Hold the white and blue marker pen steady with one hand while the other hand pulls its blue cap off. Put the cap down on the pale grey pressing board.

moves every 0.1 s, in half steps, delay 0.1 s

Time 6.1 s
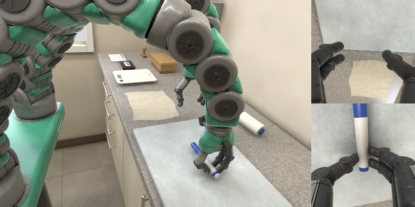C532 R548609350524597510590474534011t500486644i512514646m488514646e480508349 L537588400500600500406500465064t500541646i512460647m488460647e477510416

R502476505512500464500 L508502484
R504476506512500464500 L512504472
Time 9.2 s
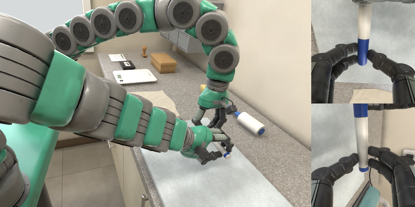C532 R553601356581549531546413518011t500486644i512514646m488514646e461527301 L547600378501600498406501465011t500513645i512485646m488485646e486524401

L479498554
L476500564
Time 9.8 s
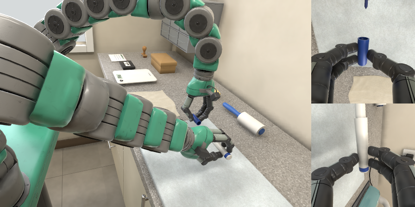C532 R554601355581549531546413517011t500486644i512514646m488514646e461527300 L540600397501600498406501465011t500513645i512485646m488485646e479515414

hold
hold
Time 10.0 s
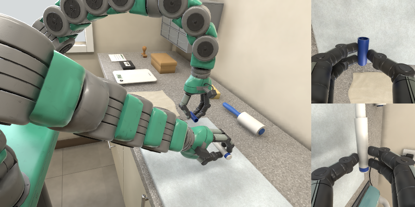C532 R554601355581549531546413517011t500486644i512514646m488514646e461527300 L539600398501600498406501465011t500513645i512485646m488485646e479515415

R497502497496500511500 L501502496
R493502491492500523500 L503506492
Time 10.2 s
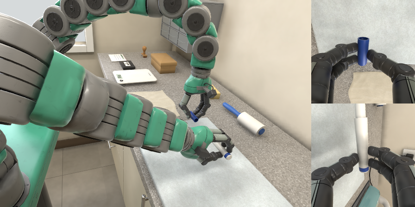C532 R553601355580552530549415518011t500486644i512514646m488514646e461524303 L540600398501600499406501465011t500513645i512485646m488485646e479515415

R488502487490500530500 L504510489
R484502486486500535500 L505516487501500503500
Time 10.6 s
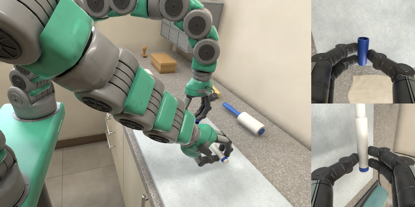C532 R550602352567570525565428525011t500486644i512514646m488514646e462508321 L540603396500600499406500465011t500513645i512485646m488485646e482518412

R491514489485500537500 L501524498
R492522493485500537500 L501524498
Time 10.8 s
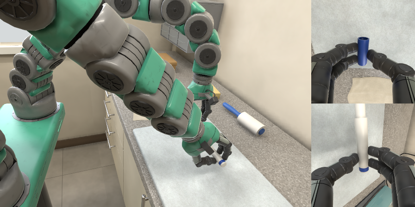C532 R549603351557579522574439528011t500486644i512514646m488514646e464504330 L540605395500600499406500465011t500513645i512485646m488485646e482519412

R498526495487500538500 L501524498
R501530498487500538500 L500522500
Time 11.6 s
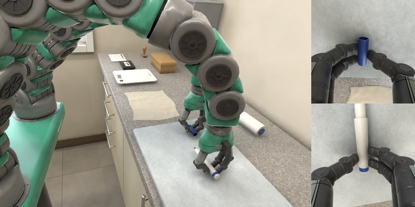C532 R548613350506600503593493535011t500486644i512514646m488514646e489513351 L541614395500600500407500464011t500513645i512485646m488485646e484522411

R502510501 L500508500
R503504499
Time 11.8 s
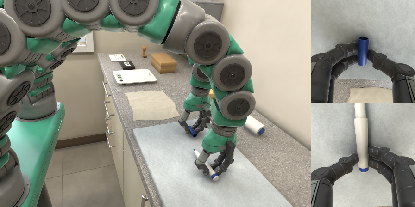C532 R548615350500600500594500535011t500486644i512514646m488514646e492515351 L541615395500600500407500464011t500513645i512485646m488485646e484523411

R500502500500500500500 L500502500
hold
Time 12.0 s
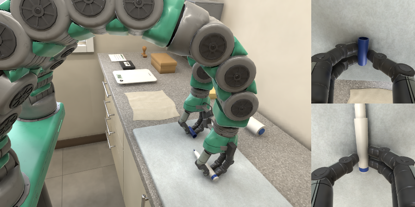C532 R548615350500600500594500535011t500486644i512514646m488514646e492515351 L541615395500600500407500464011t500513645i512485646m488485646e484523411

Lt500473485i500524489m500524489
hold
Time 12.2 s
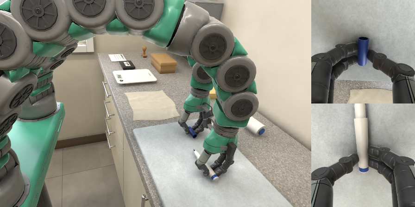C532 R548615350500600500594500535011t500486644i512514646m488514646e492515351 L541615395500600500407500464011t500513645i512486646m488485646e484523411

Rt500520491i500481492m500481492 Lt500479490i500518492m500518492
R500500500t500507498i500493498m500493498 L500500500t500493497i500506498m500506498
Rt500499500i500501500m500501500 L500498500t500501500i500499500m500499500
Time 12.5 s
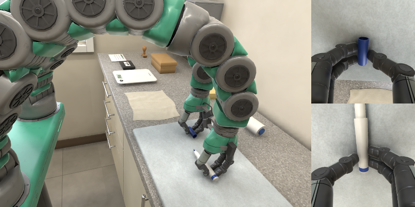C532 R548615350500600500594500535012t500485645i512514646m488514646e492515351 L541615395500600500407500464012t500514645i512485646m488485646e484523411

Lt500501500i500499500m500499500
R500500500t500499499i500502500m500502500 Lt500501500i500498500m500498500
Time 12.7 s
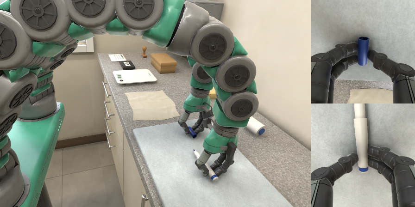C532 R548615350500600500594500535015t500483645i512515647m488515646e492515351 L541615395500600500407500464015t500516645i512484646m488484646e484523411

Rt500499499i500502500m500502500 Lt500501500i500498500m500498500
Rt500495500i500507500m500507500 Lt500506500i500494500m500494500
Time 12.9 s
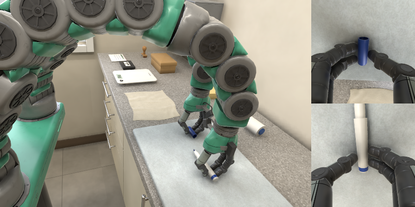C532 R548615350500600500594500535016t500483645i512516647m488516647e492515351 L541615395500600500407500464016t500516645i512483646m488483646e484523411

R500496500t500487501i500514500m500514500 L500498500t500513500i500489500m500489500
R500490500t500483501i500517500m500517500 L500492500t500517500i500485500m500485500
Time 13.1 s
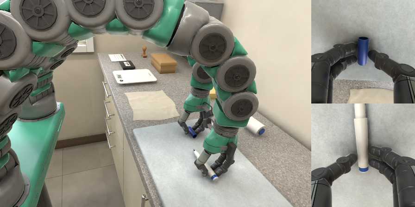C532 R548615350500600500594500535027t500478645i512522647m488522647e492515351 L541615395500600500407500464027t500522645i512478646m488478646e484523411

R499474497t500483501i500516500m500516500 L498474499t500517500i500484500m500484500
R496454492 L495452502
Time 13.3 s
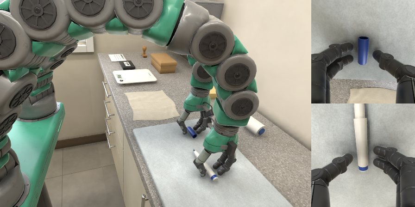C532 R548612350500600500594500535049t500466645i512532647m488532647e491514351 L540612395500600500407500464048t500533645i512468647m488468647e483521411

R493432483 L485432507
R490420473 L473420512
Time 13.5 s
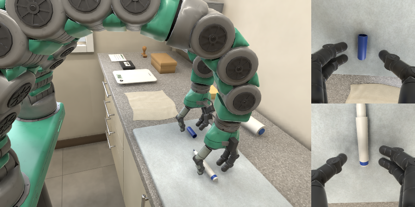C532 R547607349500600500594500535057t500462646i512536647m488536647e489510349 L540607395500600500407500464057t500537645i512464646m488464646e481517412

R484426461 L461424516
R478440452 L455436520
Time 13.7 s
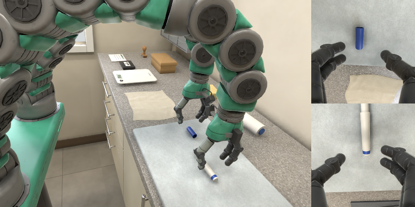C532 R546598345500600500594499535059t500461646i512537647m488537647e485505346 L536599397500600500407500464059t500539645i512463646m488463646e476511414

R482460455 L457456519
R486476468 L466472513
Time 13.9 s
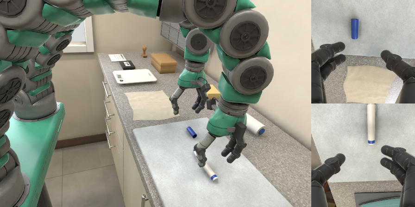C532 R543592340500600500594499535059t500461646i512537647m488537647e483502343 L531593399501600500407501464059t500539645i512462646m488462646e471507416

R491488482 L480488508
hold
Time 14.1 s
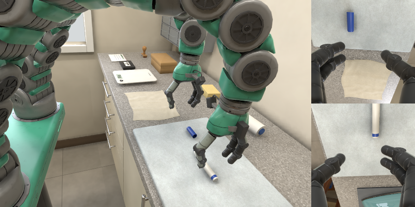C532 R542590337500600501594500535059t500461646i512537647m488537647e482501342 L528590401500600500407500464059t500539645i512462646m488462646e468505417

hold
hold
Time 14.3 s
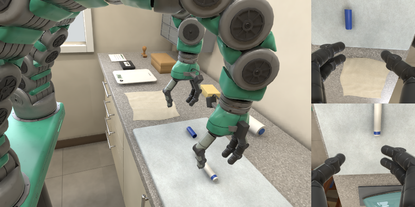C532 R542590337500600500594500535059t500461646i512537647m488537647e482501342 L528590401500600500407500464059t500539645i512462646m488462646e469505417

hold
hold
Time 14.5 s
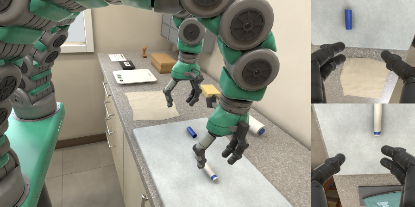C532 R542590337500600500594500535059t500461646i512537647m488537647e482501342 L528590401500600500407500464059t500539645i512462646m488462646e469505417

hold
hold
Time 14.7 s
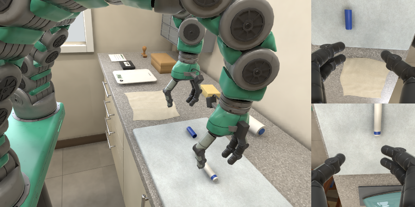C532 R542590337500600500594500535059t500461646i512537647m488537647e482501342 L528590401500600500407500464059t500539645i512462646m488462646e469505417

hold
hold
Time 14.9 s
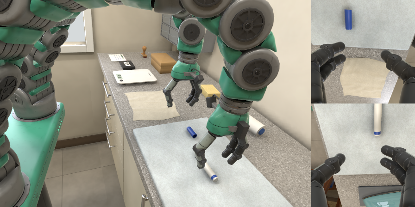C532 R542590337500600500594500535059t500461646i512537647m488537647e482501342 L528590401500600500407500464059t500539645i512462646m488462646e469505417

hold
hold
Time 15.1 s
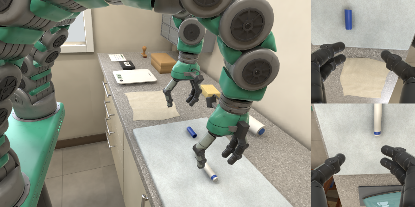C532 R542590337500600500594500535059t500461646i512537647m488537647e482501342 L528590401500600500407500464059t500539645i512462646m488462646e469505417

done
